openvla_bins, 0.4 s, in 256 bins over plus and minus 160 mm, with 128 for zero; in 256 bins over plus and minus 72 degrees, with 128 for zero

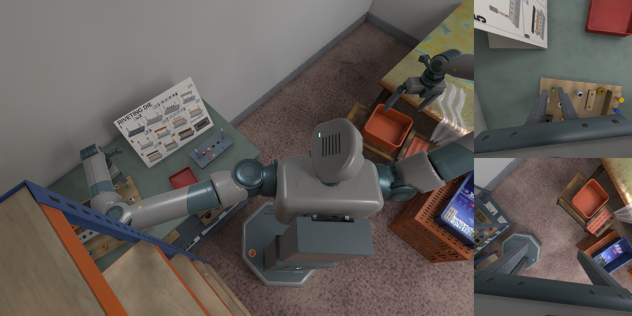R 710 -214 1110, 3 42 91, 100 2 -4, 128. L -549 95 1240, 4 42 91, 73 61 -31, 29. Base. Camera 1253, -3 -42 -91

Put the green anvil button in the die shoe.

128 128 128 128 128 128 255 125 133 132 128 128 128 57 128 128 128
